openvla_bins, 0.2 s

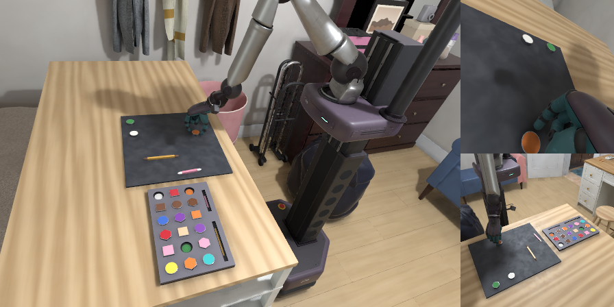R -138 -94 1115, -14 76 64, -97 -25 8, 23, tips 15 20 124, 15 73 125, 6 43 74, -10 40 66, -22 39 59. Base. Camera 1591, 14 -75 -64

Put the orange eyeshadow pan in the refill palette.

128 129 130 128 128 128 48 128 130 128 128 125 128 128 128 128 128 128 128 128 128 128 128 128 128
